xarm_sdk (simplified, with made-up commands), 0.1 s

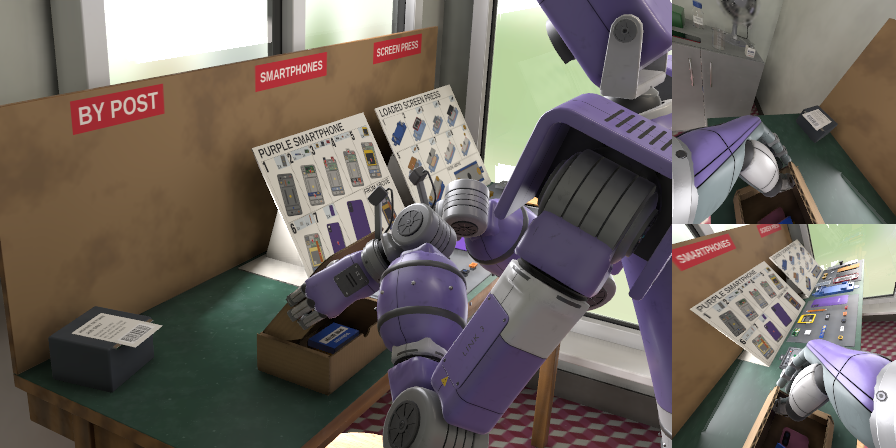R 498 -96 147, 72 36 -59, 26 -93 -25, 17, tips 14 31 125, 21 63 125, 4 63 125, -12 62 122. L 498 99 146, 73 -35 -59, -25 -94 25, 15, tips 15 -32 125, 20 -62 125, 4 -63 125, -12 -62 122. Base. Camera -130 1001 662, 51 -79 -34, -84 -54 2
right.set_servo_cartesian([498.4, -96.1, 146.9, -157.3, -49.9, -2.2])
right.set_gripper_position(146)
right.move_thumb(14.4, 31.4, 124.8)
right.move_index(20.6, 62.7, 125.3)
right.move_middle(3.8, 63.1, 125.1)
right.move_ring(-12.4, 61.5, 122.3)
left.set_servo_cartesian([498.0, 99.4, 146.3, 156.7, -50.0, 3.5])
left.set_gripper_position(135)
left.move_thumb(14.8, -32.4, 124.5)
left.move_index(20.1, -62.1, 125.3)
left.move_middle(4.2, -63.3, 125.0)
left.move_ring(-12.5, -62.3, 121.8)
base.move(0.0, 0.0, 0.0)

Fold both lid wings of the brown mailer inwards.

right.set_servo_cartesian([497.5, -96.1, 146.9, -157.3, -50.0, -2.4])
right.set_gripper_position(149)
right.move_thumb(14.5, 31.2, 124.8)
right.move_index(20.6, 62.5, 125.3)
right.move_ring(-12.4, 63.5, 121.3)
left.set_servo_cartesian([497.0, 99.5, 146.3, 156.7, -50.0, 3.6])
left.set_gripper_position(142)
left.move_thumb(14.8, -31.4, 124.5)
left.move_index(20.8, -62.5, 125.1)
left.move_middle(4.2, -63.2, 125.5)
left.move_ring(-12.5, -63.3, 121.8)
base.move(0.1, 0.2, 0.0)
